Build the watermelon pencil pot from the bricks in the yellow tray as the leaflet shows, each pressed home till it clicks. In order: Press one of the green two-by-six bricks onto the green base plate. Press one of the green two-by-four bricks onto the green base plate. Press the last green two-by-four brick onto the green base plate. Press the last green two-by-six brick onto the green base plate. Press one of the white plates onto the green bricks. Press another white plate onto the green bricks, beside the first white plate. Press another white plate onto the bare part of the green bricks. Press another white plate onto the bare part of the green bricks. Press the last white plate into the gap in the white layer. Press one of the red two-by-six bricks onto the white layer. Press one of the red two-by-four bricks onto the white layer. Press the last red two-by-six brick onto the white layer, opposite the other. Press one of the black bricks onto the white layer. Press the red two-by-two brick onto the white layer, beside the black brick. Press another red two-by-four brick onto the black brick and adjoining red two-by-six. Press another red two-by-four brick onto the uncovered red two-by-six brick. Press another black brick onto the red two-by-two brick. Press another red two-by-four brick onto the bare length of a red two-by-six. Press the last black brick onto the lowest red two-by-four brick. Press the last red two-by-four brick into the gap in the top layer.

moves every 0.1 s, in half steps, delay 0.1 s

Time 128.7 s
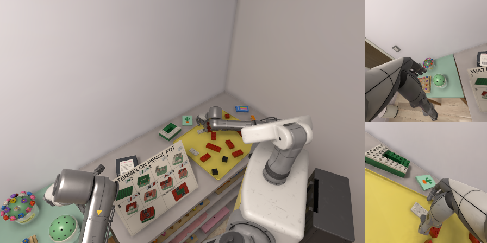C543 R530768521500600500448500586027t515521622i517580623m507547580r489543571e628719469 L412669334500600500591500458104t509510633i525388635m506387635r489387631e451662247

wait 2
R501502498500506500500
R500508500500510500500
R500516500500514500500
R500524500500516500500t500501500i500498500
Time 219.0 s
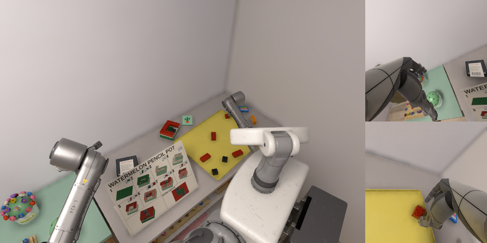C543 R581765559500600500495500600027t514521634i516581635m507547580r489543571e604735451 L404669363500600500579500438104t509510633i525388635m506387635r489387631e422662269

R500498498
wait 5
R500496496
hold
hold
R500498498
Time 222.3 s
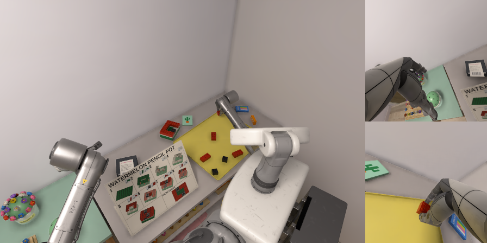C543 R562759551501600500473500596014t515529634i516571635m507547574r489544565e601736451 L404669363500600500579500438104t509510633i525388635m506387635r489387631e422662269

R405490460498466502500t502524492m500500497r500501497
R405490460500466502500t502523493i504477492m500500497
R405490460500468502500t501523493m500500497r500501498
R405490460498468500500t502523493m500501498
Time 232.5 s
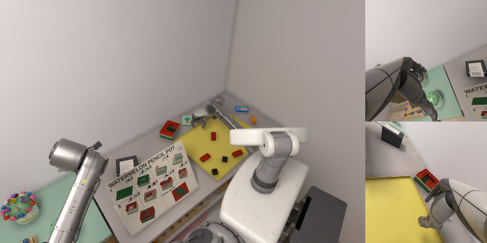C543 R527757513500600500402500519028t514520633i517581635m506547580r489543571e604738448 L404669362500600500579500438104t509510633i525388635m506387635r489387631e422662269

R594514482498486498500
R580522484498488500500
R558528487498492500500
R530526493500496500500
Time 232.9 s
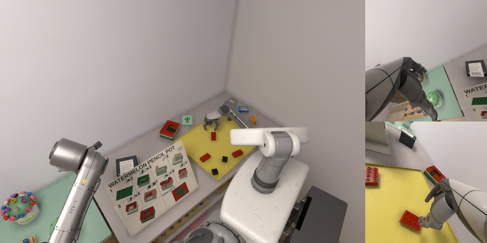C543 R546760509500600500400500509028t514520633i517581635m506547580r489543571e619738443 L404669362500600500579500438104t509510633i525388635m506387635r489387631e422662269

R510518496
hold
R502500498
hold
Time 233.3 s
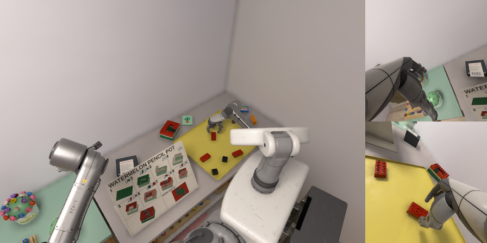C543 R550765508500600500400500507028t514520633i517581635m506547580r489543571e622738441 L404669363500600500579500438104t509510633i525388635m506387635r489387631e422662269

hold
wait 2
R500506498
R500512498
R500520498500498500500
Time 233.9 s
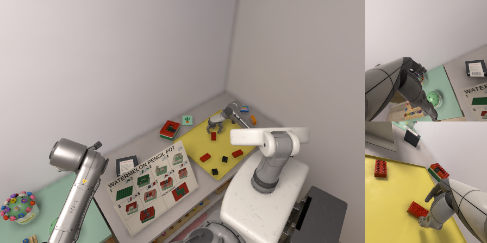C543 R550766508500600500400500507028t514520633i517581635m506547580r489543571e622739440 L404669363500600500579500438104t509510633i525388635m506387635r489387631e422662269

R500524498i500499500
R500522498t501504501i500496500
R500516498
Ri500496500
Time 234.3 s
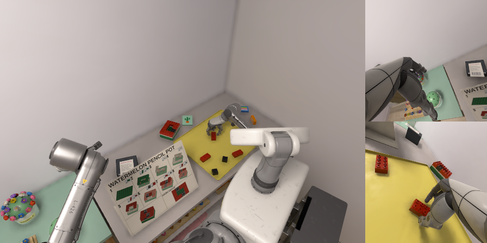C543 R550771508500600500400500506025t514522634i517579635m506547580r489543571e622740439 L404669363500600500579500438104t509510633i525388635m506387635r489387631e422662269

R502500498t501504500i500496500
Rt501504500
Rt501504500i500496500
R500498498t501504500i500496500
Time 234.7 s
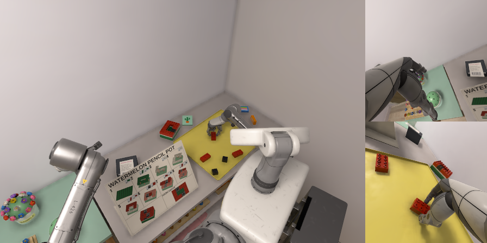C543 R550772508500600500400500506018t515527634i517575635m506547580r489543571e622740439 L404669363500600500579500438104t509510633i525388635m506387635r489387631e422662269

R500496498t501504500
R500486498t500503499
R498472498t501512497i501488497m500500498r500500498
R490452498500502500500t502521493i503479493m500500496r500500497
R474438499500504500500t502523493i503476492r500500497e477490525
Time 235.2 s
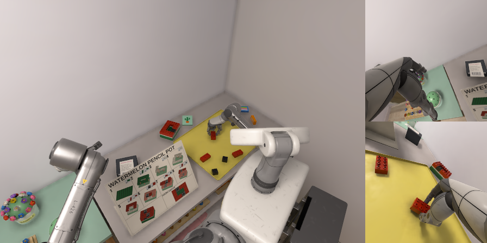C543 R550769508500600500400500506014t515530634i517573635m506547579r489543571e622739440 L404669363500600500579500438104t509510633i525388635m506387635r489387631e422662269

R442446501500508500500t502523492m500500497r500500497e453496529
R414466500500512500500t502523493m500500497r500500497e433502528
R400478501500514500500t502523493m500500497r500500497e423504524
R398484501500514500500t502523493m500500497r500500497e419502520
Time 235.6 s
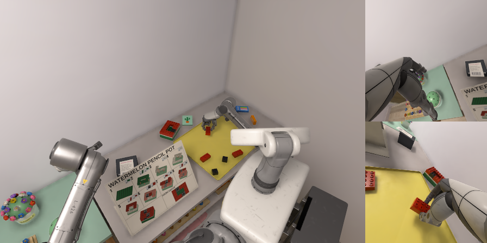C543 R538758509500600500401500512013t515531634i517572635m507547575r489543567e613738445 L404669362500600500579500438104t509510633i525388635m506387635r489387631e422662269

R398486499500514500500t502523492m500500497r500501497e418500518
R400486499502514500500t502523492m500500497r500501497e416498514
R398486499502514502500t502523492m500500497
R396486499502514502500t501523493m500501498r500501498
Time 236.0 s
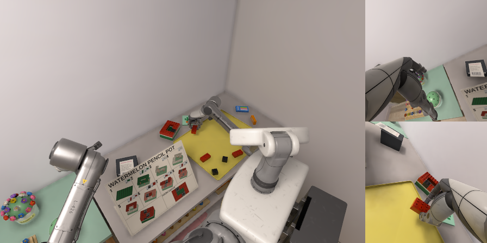C543 R515756509501600499403501523013t515531634i516572635m507547571r489544563e596738449 L404669363500600500579500438104t509510633i525388635m506387635r489387631e422662269

R398486501502514500500t501523493m500501498
R400488501502514500500t501523493m500502499r500501499
R408498500502512502500t501523492r500502499
R424508498502510502500t501523492
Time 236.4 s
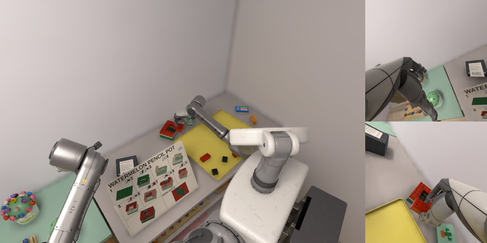C543 R492753510501600499406501533014t515530634i516572635m507548568r489545561e577735451 L404669363500600500579500438104t509510633i525388635m506387635r489387631e422662269

R452518499502508502500t501523492
R480520499t501523493
R498514500t501523493
R502506500500500500500t501523493
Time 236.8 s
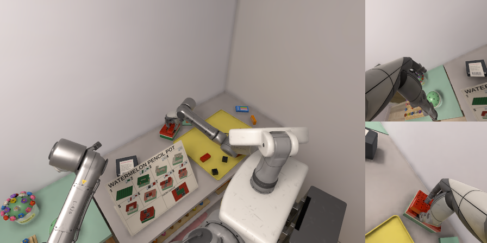C543 R480756510500600500408500538014t515531634i516572635m507549568r489547560e568734450 L403669362500600500579500438104t509510633i525388635m506387635r489387631e422662269

Rt501523493
R502498498t501523492i504477492
Rt501523492
Rt500523492
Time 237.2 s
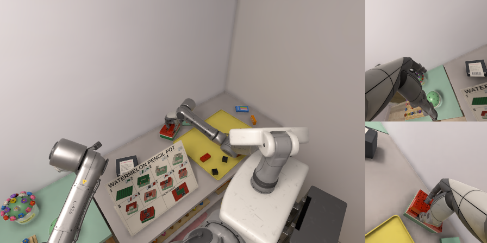C543 R480757510500600500408500538014t515530634i517572635m507549568r489547560e568734450 L404669362500600500579500438104t509510633i525388635m506387635r489387631e422662269

Rt500523493
Rt500522493
Rt500522493
R506502500500504504500t500523493
R510504500500506506500t500523493
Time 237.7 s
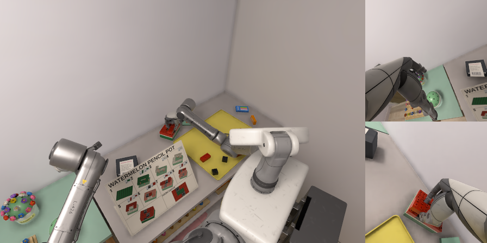C543 R480757510500600500408500538014t515531634i518572635m507549568r489547560e568734450 L404669362500600500579500438104t509510633i525388635m506387635r489387631e422662269

R508504500t500523493
R502504500500502500500t501523492
R500504498t501523492
R502504498t501523492
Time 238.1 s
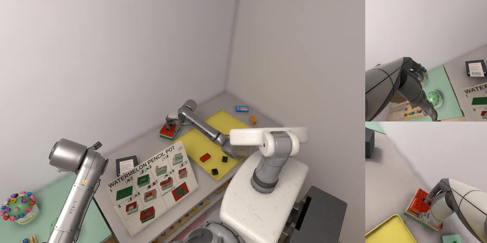C543 R481758510498600500409498541014t515530634i518572635m507549568r489547560e569736448 L404669362500600500579500438104t509510633i525388635m506387635r489387631e422662269

R502502498t501523493
R502502500t501522493
Rt501522493
Rt501523493
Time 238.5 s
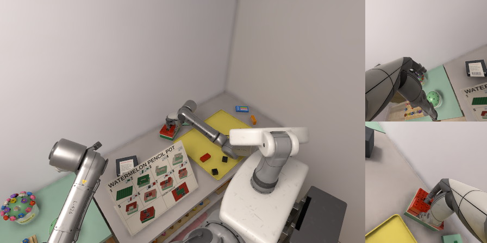C543 R481759510498600500409498541014t515530634i518572635m507549568r489547560e569736448 L404669362500600500579500438104t509510633i525388635m506387635r489387631e422662269

Rt501523493
Rt501523493
Rt501523492
Rt501523492
Rt501523493
Rt501523493
R502502498t502526491i503474490
R502506498t502529490i503472489
R502512500t502529490i503471489
R502516500t502529489
R504522500500500500500t502530489
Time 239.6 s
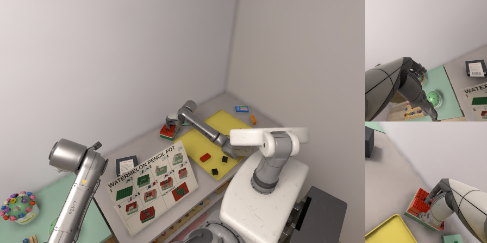C543 R481759510498600500409498541014t515530634i516571635m507549568r489547560e569736448 L404669362500600500579500438104t509510633i525388635m506387635r489387631e422662269

R504526500t502530489
R504528500t502530489
R502528500t503530489
R502530500t503530490
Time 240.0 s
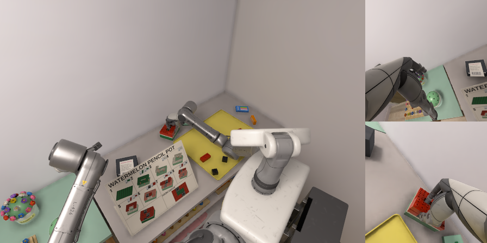C543 R481760510497600501409497541014t515530634i516571634m507549568r489547560e569736448 L404669362500600500579500438104t509510633i525388635m506387635r489387631e422662269

Rt503530490
R504526500t503530490
Rt503530489
Rt503530489
Rt503530490
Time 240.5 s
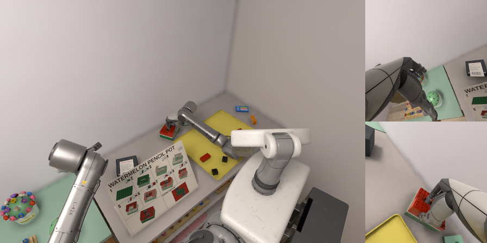C543 R481760510498600501409498541014t515530633i516571634m507549568r489547560e569736448 L404669362500600500579500438104t509510633i525388635m506387635r489387631e422662269

Rt503530490
R504524500t502523493i504479493
R504512500t500508498i501493498
R504498500t500499500i499500500
R504496500i499500500
Ri500501500
Rt500500499
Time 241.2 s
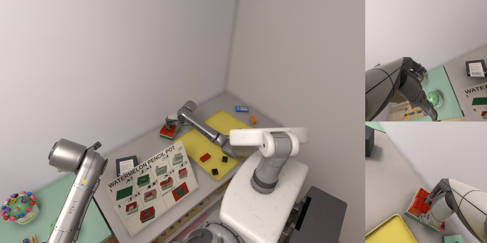C543 R481760510498600500409498541017t515528634i516573635m507549568r489547560e569736448 L403669363500600500579500438104t509510633i525388635m506387635r489387631e422662269

R504494498t500498500i500502500
R502486498t499496500i500503500
R504474500i500503500
R516458500500508500500t499497500m500499502r500499502
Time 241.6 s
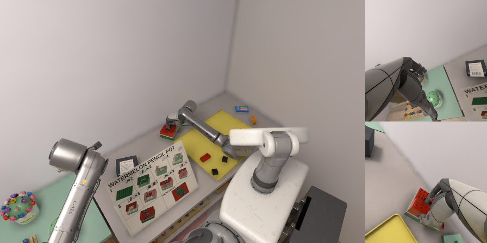C543 R481759510498600500409498541020t515526633i516575635m507549568r489547560e569736448 L404669362500600500579500438104t509510633i525388635m506387635r489387631e422662269

R530450501500518500500t500497500i500502500m500498507r500497506
R548466501500526500500t499497501i500503501m500498508r500497507
R562488502498532500500m500499508r500498507e519522478
R566502504498536500500i500502500m500500505r500499505
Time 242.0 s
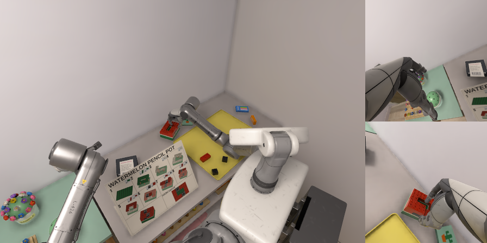C543 R487751510498600500415498552025t514522634i516579635m507547574r489544565e572737448 L404669362500600500579500438104t509510633i525388635m506387635r489387631e422662269

R566506504500538498500t500499500i500501500
R566506504500536498500m500500502r500500502
R566504502498536498500
R566504502498536498500
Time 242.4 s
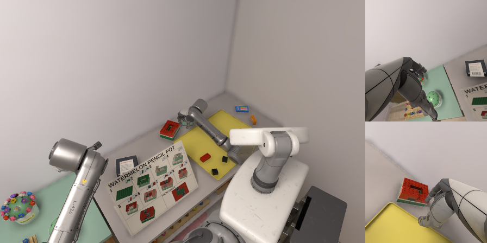C543 R502751511498600500432498573028t514520634i516581635m507547579r489543571e577743442 L404669362500600500579500438104t509510633i525388635m506387635r489387631e422662269

R566506504500536498500
R566506504500536498500
R568506504500538498500
R566506502500538498500
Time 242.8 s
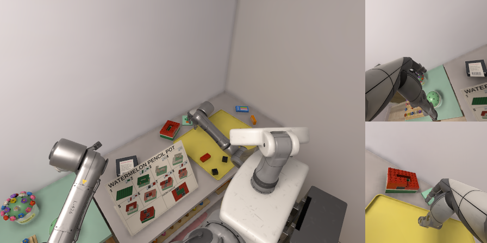C543 R516752512498600500454499589028t514520634i516581636m507547580r489543571e582747437 L404669362500600500579500438104t509510633i525388635m506387635r489387631e422662269

R566506502500536498500
R566506504498536498500
R568504504498536500500
R566504504500536500500
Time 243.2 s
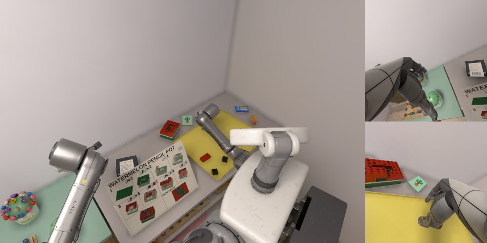C543 R530754513498600500481500598028t514520634i516581636m507547580r489543571e585750432 L404669362500600500579500438104t509510633i525388635m506387635r489387631e422662269

R566506502500538498500
R566506502500538498500
R566504504500536498500
R566504504498536498500
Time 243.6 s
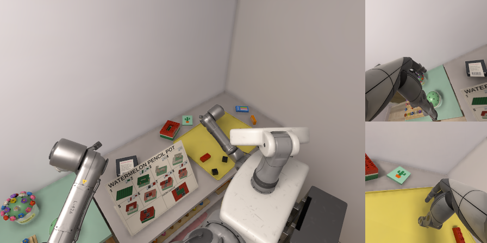C543 R545755514498600500509500600028t514520634i516581636m507547580r489543571e587752429 L404669362500600500579500438104t509510633i525388635m506387635r489387631e422662269

R566506504498536498500
R566506504500536498500
R566506502500538498500
R566504502500538498500e508500504
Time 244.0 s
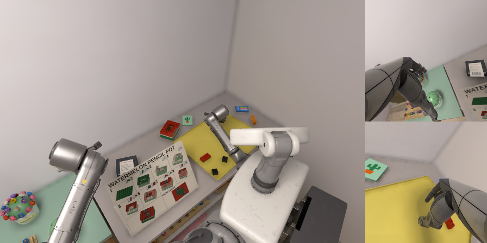C543 R559756515498600500536500593028t514520634i516581636m507547580r489543571e588752427 L404669362500600500579500438104t509510633i525388635m506387635r489387631e422662269

R566504504500536498500
R566504504498536498500
R566504504498536498500
R564504504500536498500
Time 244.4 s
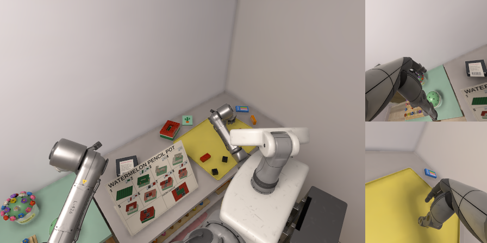C543 R574757515499600500561501580028t514520634i516581636m507547580r489543571e590753427 L404669362500600500579500438104t509510633i525388635m506387635r489387631e422662269

R564504504500536498500e490496506
R566502504500536500500e468496503
R564506502500536500500e454496503
R558514501500534498500e452496503
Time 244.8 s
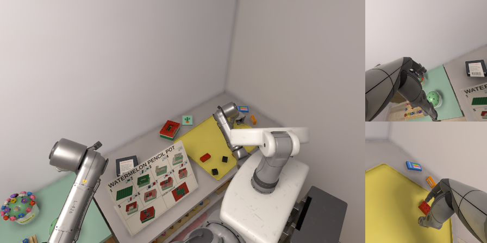C543 R588758517499600500580501560028t514520634i516581636m507547580r489543571e587752428 L404669362500600500579500438104t509510633i525388635m506387635r489387631e422662269

R552522501500528496500e452496501
R534526501500518498500e458498497
R514524500500508498500e476500493
R506514498
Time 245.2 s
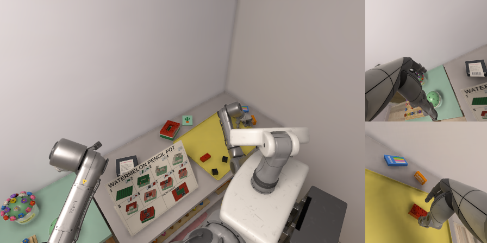C543 R598763517499600500591501542028t514520634i516581636m507547580r489543571e578751428 L404669363500600500579500438104t509510633i525388635m506387635r489387631e422662269

hold
hold
hold
hold
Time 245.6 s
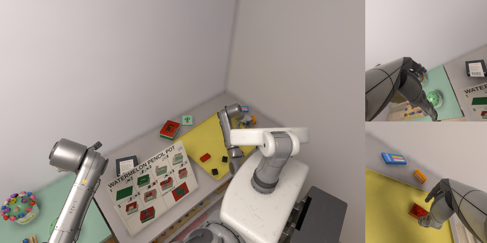C543 R599765517500600500591500541028t514520634i516581636m507547580r489543571e577751427 L404669362500600500579500438104t509510633i525388635m506387635r489387631e422662269

R500506500
R500514498
R502520496
R502524498t500502500i500498500
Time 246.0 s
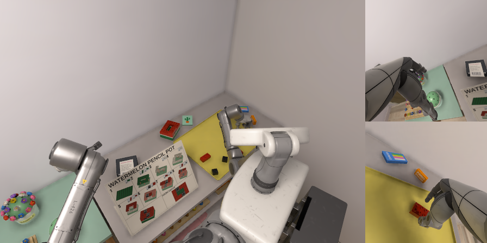C543 R599767517500600500591500541028t514520634i516581636m507547580r489543571e577752427 L404669362500600500579500438104t509510633i525388635m506387635r489387631e422662269

R502522498t501505500i500494500
R502516498t501505500
R500508498t501505500i500494500
R500502500t501504500i500494500
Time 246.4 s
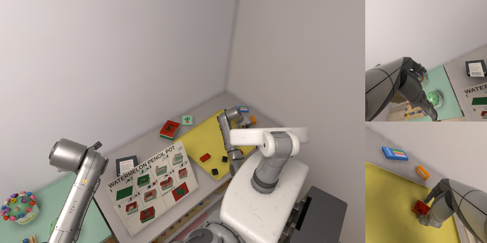C543 R599771517500600500591500541021t514525634i516576636m507547580r489543571e577753425 L404669362500600500579500438104t509510633i525388635m506387635r489387631e422662269

Rt501504500i500494500
Rt501504500i500494500
Rt500504499i500494499
R500496498t501513497i502486496m500500498r500500498
R500486498t502522493i504478492m500500496r500500497
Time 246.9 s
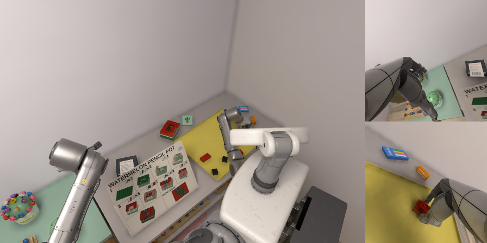C543 R599772517500600500591500541016t515527634i516572636m507547580r489543571e577753425 L404669362500600500579500438104t509510633i525388635m506387635r489387631e422662269

R500474498t502525492i504476491r500500497
R490452500t502526492i503476491m500500497r500500497
R474438503500496500500t502525492i503476491m500500497r500500497
R442450507500488500500t502526492m500500497r500500497
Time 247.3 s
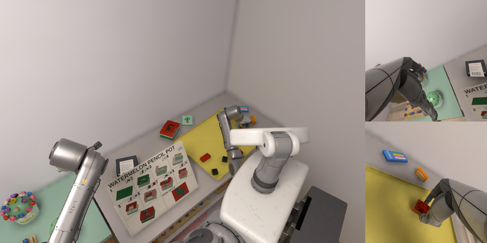C543 R598766517500600500591500541014t515528634i516570635m507547576r489543568e576752427 L404669362500600500579500438104t509510633i525388635m506387635r489387631e422662269

R414470510500484500500t502526492m500500497r500500497
R400484509500482500500t502525492m500500497r500501497
R400490509500480500500t502526492m500500497r500501497e460488503
R398492509500480502500t502526492m500500497e462486503
